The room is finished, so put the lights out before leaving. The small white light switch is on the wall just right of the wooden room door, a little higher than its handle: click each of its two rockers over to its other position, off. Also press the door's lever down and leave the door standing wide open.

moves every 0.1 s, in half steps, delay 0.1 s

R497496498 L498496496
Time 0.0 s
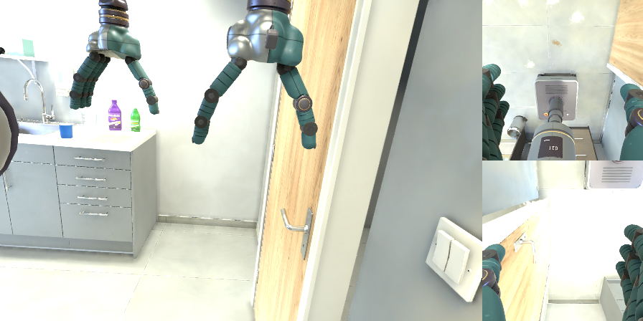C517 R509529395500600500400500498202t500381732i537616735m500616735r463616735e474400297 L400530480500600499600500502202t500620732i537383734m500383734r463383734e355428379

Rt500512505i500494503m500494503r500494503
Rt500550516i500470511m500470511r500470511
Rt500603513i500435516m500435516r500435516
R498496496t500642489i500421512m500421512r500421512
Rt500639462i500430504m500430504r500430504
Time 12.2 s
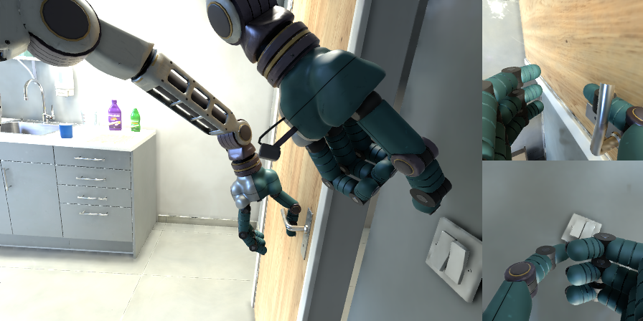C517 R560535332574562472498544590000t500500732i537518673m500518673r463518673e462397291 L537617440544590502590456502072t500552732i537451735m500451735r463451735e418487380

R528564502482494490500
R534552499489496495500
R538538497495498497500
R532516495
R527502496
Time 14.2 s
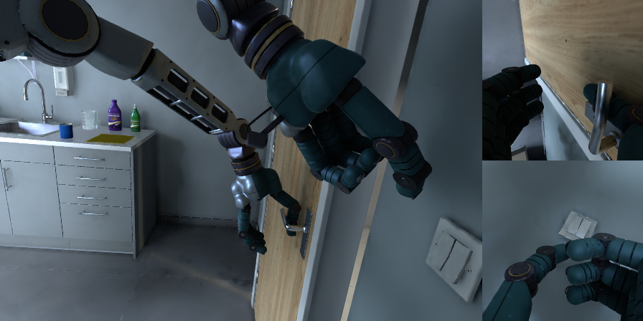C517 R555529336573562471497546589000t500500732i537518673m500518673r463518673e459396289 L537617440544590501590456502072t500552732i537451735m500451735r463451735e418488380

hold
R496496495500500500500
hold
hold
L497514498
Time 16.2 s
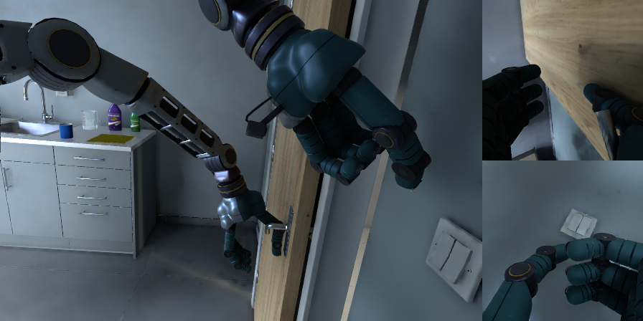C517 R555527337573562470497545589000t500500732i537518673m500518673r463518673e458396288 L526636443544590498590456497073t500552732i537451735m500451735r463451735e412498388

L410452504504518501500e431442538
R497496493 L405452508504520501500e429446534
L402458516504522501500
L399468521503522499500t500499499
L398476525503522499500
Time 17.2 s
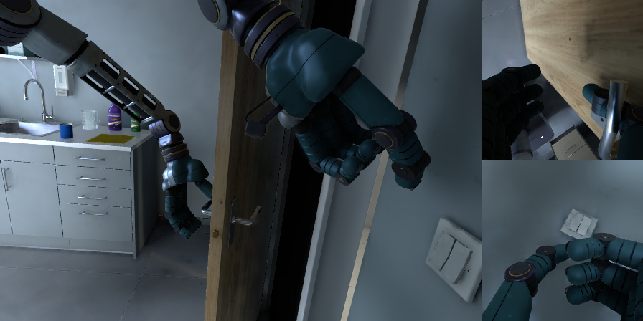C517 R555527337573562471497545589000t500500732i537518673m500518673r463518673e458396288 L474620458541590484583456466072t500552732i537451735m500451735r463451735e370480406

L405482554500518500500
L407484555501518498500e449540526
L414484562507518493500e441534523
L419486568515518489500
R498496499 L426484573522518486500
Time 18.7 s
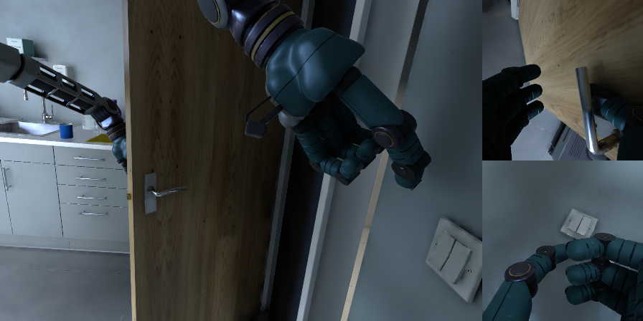C517 R555527337573562471497545589000t500500732i537518673m500518673r463518673e458396287 L424612505558581494548460422073t500552732i537451735m500451735r463451735e331499415

L495498504504500498500
L497496501
hold
hold
hold
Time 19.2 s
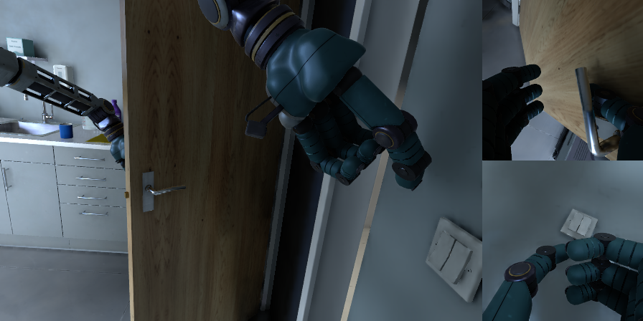C517 R555527337573562471497545589000t500500732i537518673m500518673r463518673e458396287 L423612507560580496547461421073t500552732i537451735m500451735r463451735e330501415

L492478490
L484456484
L475432476
L465420469e457438485
L443426466503502502500e443434481
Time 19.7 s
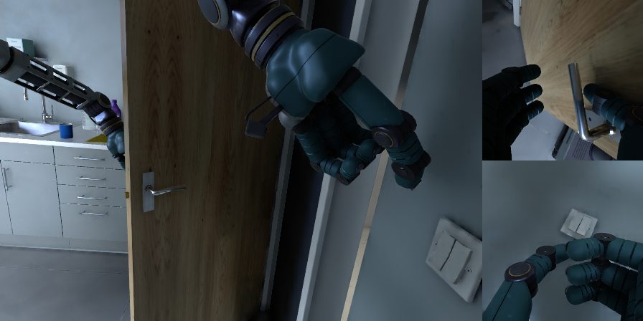C517 R555527337573562470498545589000t500500732i537518673m500518673r463518673e458396288 L420604505560580497547461421073t500552732i537451735m500451735r463451735e324492414

L419440462504506505500
L408454457507508507500
L407464448509508508500
L416474435509508511500
L429478420510508514500
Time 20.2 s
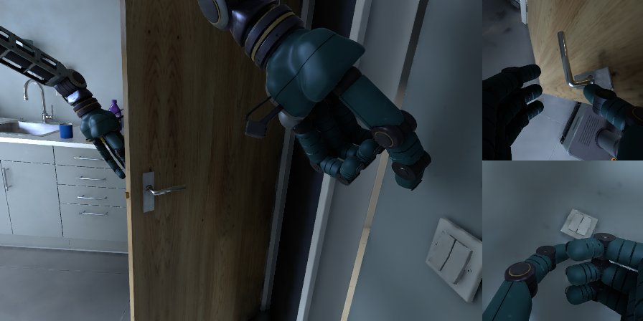C517 R555527337573562470498545589000t500500732i537518673m500518673r463518673e458396288 L400590494555583502547471417073t500552732i537451735m500451735r463451735e306468403

L452480404510508514500
L473480394510506514500
L491484390510506517500e511414445
L506484388509506518500
L521486391508506520500
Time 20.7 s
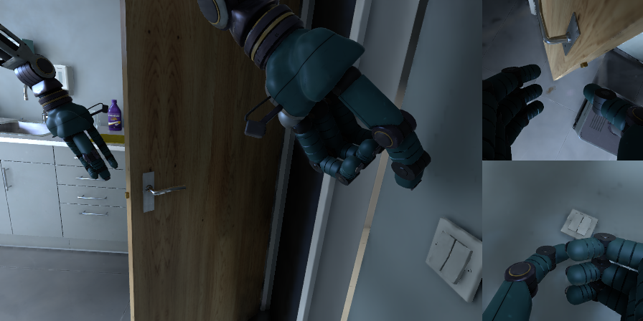C517 R555527337573562470498545589000t500500732i537518673m500518673r463518673e458396288 L389586469545589511546488412073t500552732i537451735m500451735r463451735e298442386

L533486394508508520500e567428456
L544488400506508523500e573442465
L553488405505508525500e585452471
L565488411502508526500e594464479
L577490419502510526500e594478489
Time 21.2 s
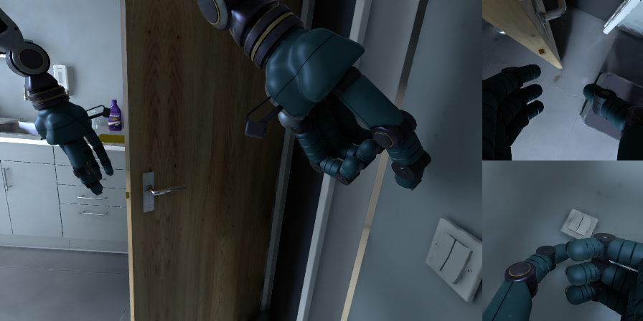C517 R555527337573562470498545589000t500500732i537518673m500518673r463518673e458396288 L399583440527594519542506409073t500552732i537451735m500451735r463451735e321420370

L591490441502510526500e603494502
L601490465502512526500
L607490493501512523500
L605490516499510519500
L598488540499510516500
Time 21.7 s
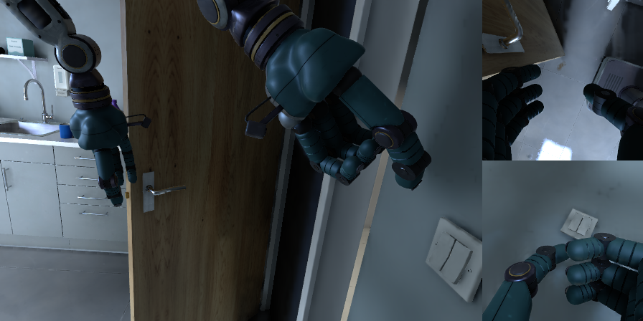C517 R555527337573562471497545589000t500500732i537518673m500518673r463518673e458396288 L422581430509598520532516407073t500552732i537451735m500451735r463451735e344420371

L590488556500508514500
R497496498 L571488573499506512500
L556490582499506509500
L529492556
L507496522
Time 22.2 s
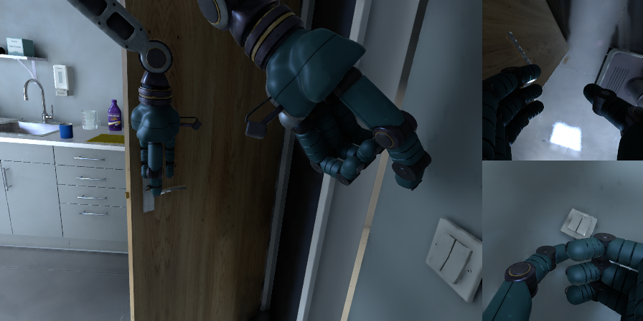C517 R555527337573562471497545589000t500500732i537518673m500518673r463518673e458396288 L444578446496599515523516404073t500552732i537451735m500451735r463451735e365435383

L494496501507500497500
hold
L497496498
L489498512
L476498525
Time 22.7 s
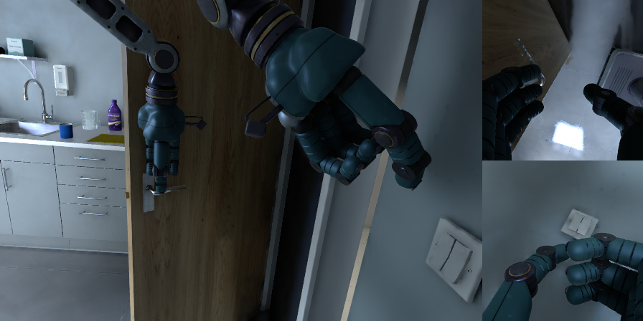C517 R555527337573562471497545589000t500500732i537518673m500518673r463518673e458396288 L445578449496598517522517404073t500552732i537451735m500451735r463451735e367437383

R497496498 L464498528503502499500
L458498529506504499500
L449498535509504501500
L437498549511504502500
L432500557509504501500r500498500
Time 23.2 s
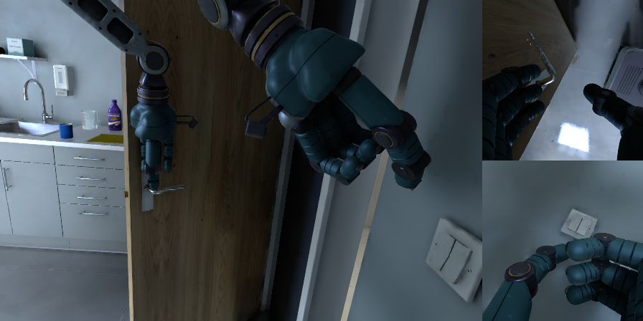C517 R555527337573562470498545589000t500500732i537518673m500518673r463518673e458396288 L437579457495598521520521404073t500552732i537451735m500451735r463453735e362436384

L432502560510504500500
L435502560510504500500r500498500
L439500558509506501500e470508516
L443500558511506502500r500499500e473510515
L447500560512504501500
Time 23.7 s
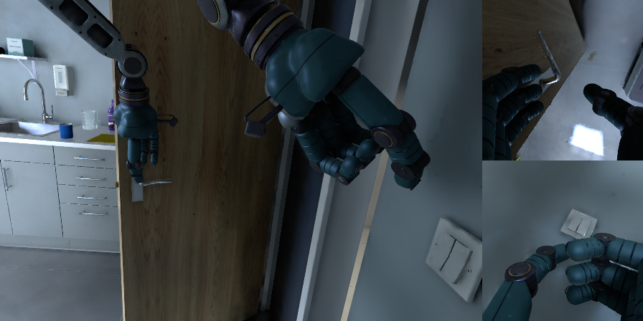C517 R555527337573562471497545589000t500500732i537518673m500518673r463518673e458396288 L419580474495596529514529406073t500552732i537451735m500451735r463451735e354435386

L449500560512504501500
L448496562512506501500
L449494564512506501500
L450492565512504501500
L450492565512504501500
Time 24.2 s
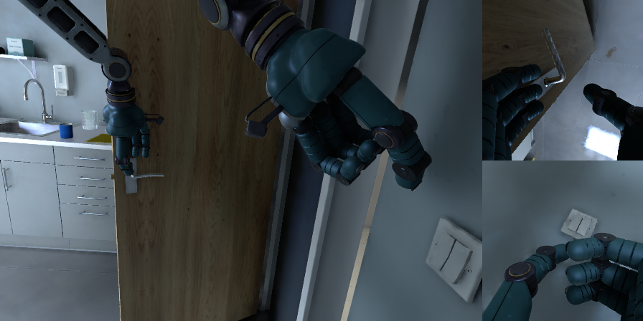C517 R555527337573562471497545589000t500500732i537518673m500518673r463518673e458396288 L406580491496592538509538408073t500552732i537451735m500451735r463451734e347438389

L455492566513506499500
L459492567514506500500
L461492568513506502500e485524519
L461490571512504501500
L460492572513504499500
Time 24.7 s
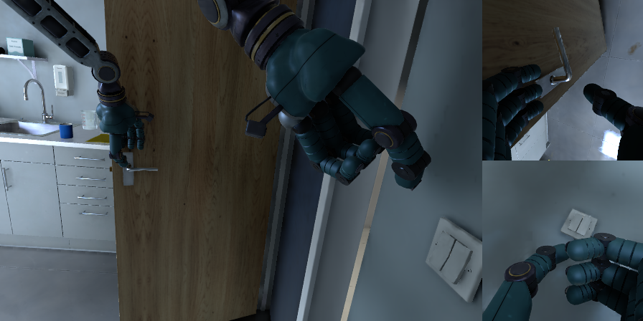C517 R555527337573562471497545589000t500500732i537518673m500518673r463518673e458396288 L393579512497588547503547412073t500552732i537451735m500451735r463451734e340444394

L465492573513506499500r500499500
L466492571513506499500
L469490573513506499500
L471492575516506499500
L474492574516506499500
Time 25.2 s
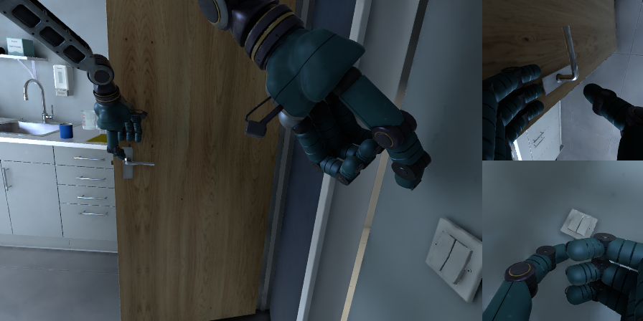C517 R555527337573562471497545589000t500500732i537518673m500518673r463518673e458396288 L384578531500584554499554416073t500552732i537451735m500451735r463451734e337450399

L476492571513504499500
L481492567511504498500
L483494564513504499500
L485494558513504499500
L488492553511504498500
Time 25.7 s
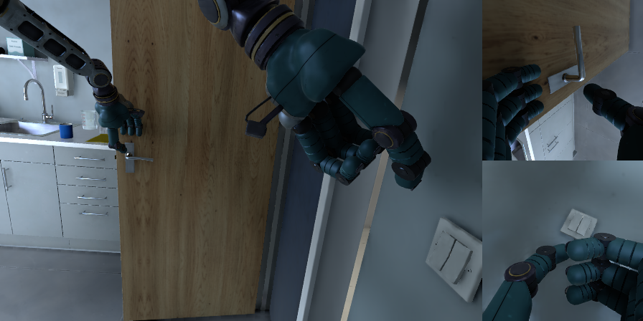C517 R555527337573562471497545589000t500500732i537518673m500518673r463518673e458396288 L378577551503579561496561421073t500552732i537451735m500451735r463451734e334462405

L488492550511504498500
L490494546511504498500
L495494543
L495494540508502498500e499548516
L495496535508502498500
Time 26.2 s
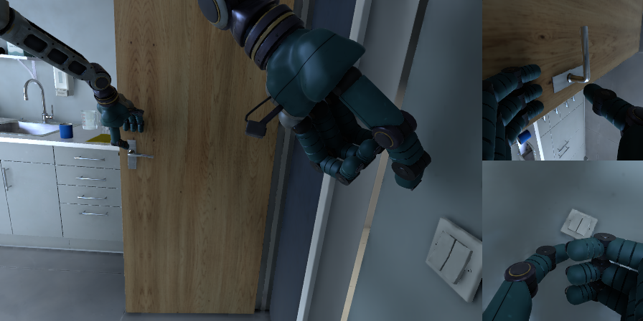C517 R555527337573562471497545589000t500500732i537518673m500518673r463518673e458396288 L375577565505575566494566425073t500552732i537451735m500451735r463451734e333473409

L493496532508504498500
L496494527
L496494524506502499500
L499494519507500500500
L498496513506500499500
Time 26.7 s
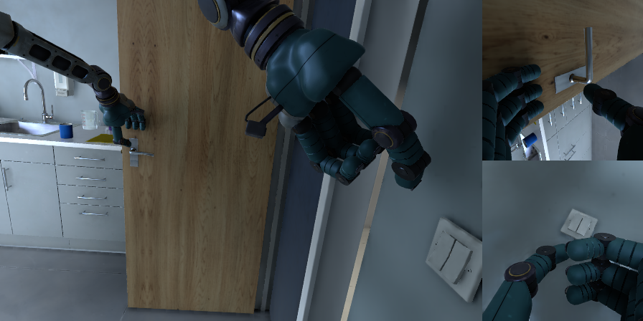C517 R555527337573562471497545589000t500500732i537518673m500518673r463518673e458396288 L374576574507573568492569428073t500552732i537451735m500451735r463451734e333483412

hold
L497494501503500499500
hold
hold
L498496496
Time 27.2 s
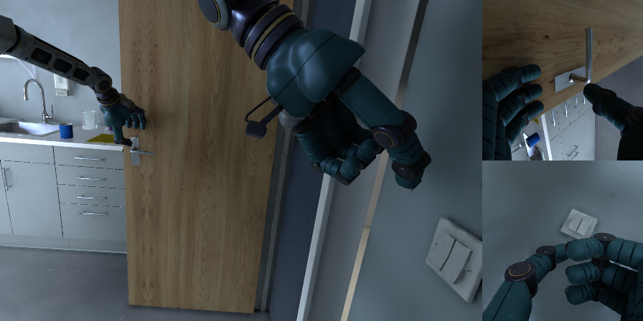C517 R555527337573562471497545589000t500500732i537518673m500518673r463518673e458396288 L374576577508571570492571430073t500552732i537451735m500451735r463451734e333485413

hold
L498496489t500505500i500495500m500495500r500494500
L497496476497500501500t500511500i500489500m500489500r500489500
L498494457494500501500t500516500i500484500m500484500r500484500
L498494438490500500500t500518500i500482500m500482500r500483500
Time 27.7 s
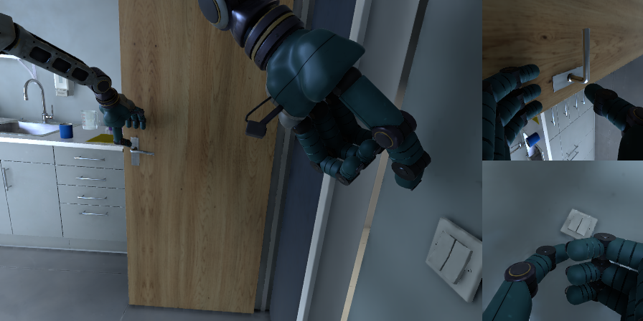C517 R555527337573562470498545589000t500500732i537518673m500518673r463518673e458396288 L374576574507571570492570429086t500558732i537444735m500444735r463444734e332479411

L497494423487500501500t500519500i500482500m500482500r500482500
L498494411486502503500t500519500i500482500m500482500r500482500
L498496411484502501500t500519500i500482500m500482500r500482500e474450478
L498496421484500501500t500519500i500482500m500482500r500482500e475466483
L498496438486500503500t500518500i500482500m500482500r500482500e481482489
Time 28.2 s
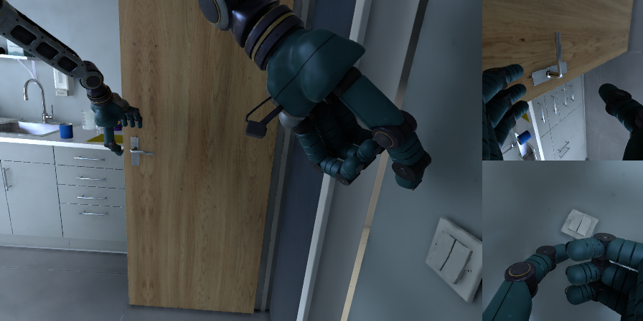C517 R555527337573562470498545589000t500500732i537518673m500518673r463518673e458396288 L374576554507576564491565424136t500583732i537419735m500419735r463419735e328462405

L499496456489500502500t500518500i500484500m500484500r500484500
L498498472t500520499i500483499m500483499r500487500
Lt500520500i500489501m500489501r500489501
L499498494496500499500t500510501i500492501m500492501r500492501
Lt500504501i500492500m500492500r500491500
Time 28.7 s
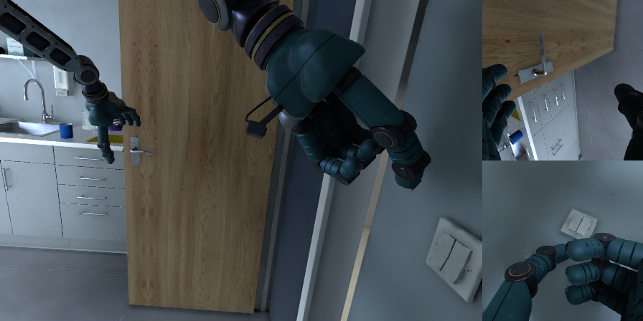C517 R555527337573562470497545589000t500500732i537518673m500518673r463518673e458396288 L374576544506580560491560420196t500615732i537390735m500390735r463392735e325457402

Lt500504500r500493499
Lt500504499i500496499m500496499r500495499
hold
L499496497
L499496497
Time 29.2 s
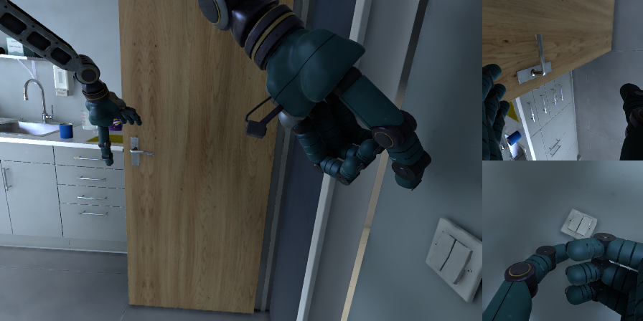C517 R555527337573562471497545589000t500500732i537518673m500518673r463518673e458396288 L374576544507581558491559420202t500619732i537384735m500384735r463384735e325457402

hold
hold
Rt500495502i500501505m500500505r500501505
Rt500469510i500513530m500512530r500513530
Rt500438513i500548557m500548557r500548557
Rt500404502i500584553m500584553r500584553
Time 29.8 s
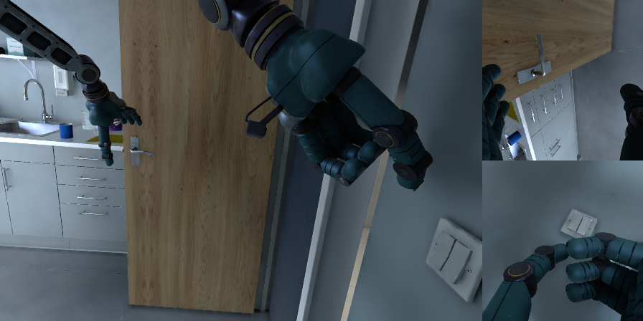C517 R555527337573562470497545589000t500493735i537520683m500520683r463520683e458396288 L374576544507581558491559420202t500620732i537384735m500384735r463384735e325457402

Rt500409492i500581528m500582528r500581528
Ri500550504r500550504
Rt500468490m500518498
Ri500507499m500505499r500507499
hold
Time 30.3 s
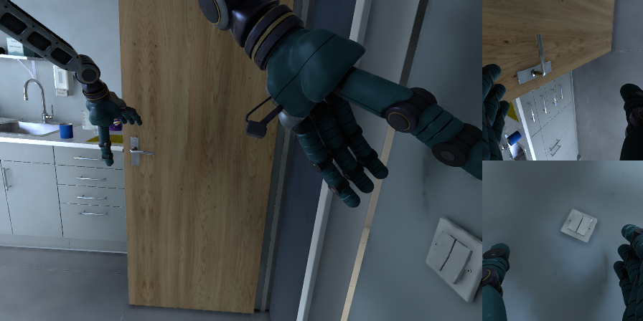C517 R555527337573562470498545589201t500385734i537613735m500614735r463613735e458396288 L374576544507581558491559420202t500620732i537384735m500384735r463384735e325457402

hold
hold
hold
hold
hold
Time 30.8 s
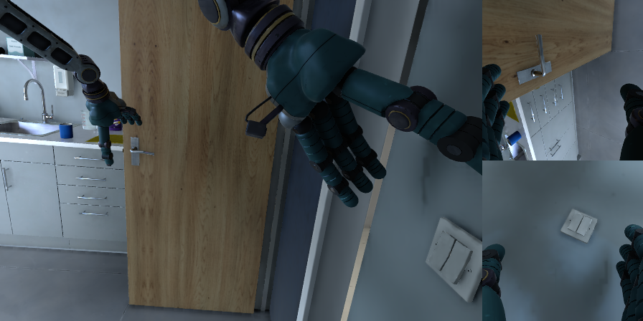C517 R555527337573562470497545589202t500380732i537617735m500616735r463617735e458396288 L374576544507581558491559420202t500620732i537384735m500384735r463384735e325457402

hold
hold
hold
hold
hold
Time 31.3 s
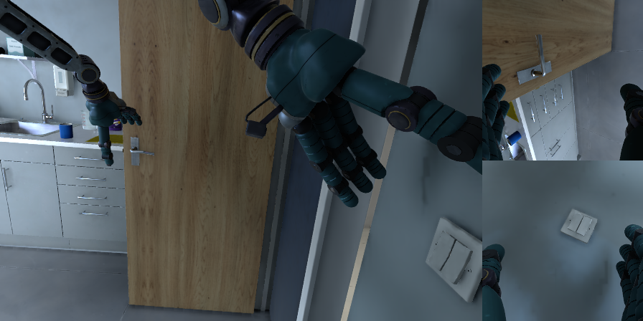C517 R555527337573562470497545589202t500380732i537617735m500616735r463617735e458396288 L374576544507581558491559420202t500620732i537384735m500384735r463384735e325457402

done
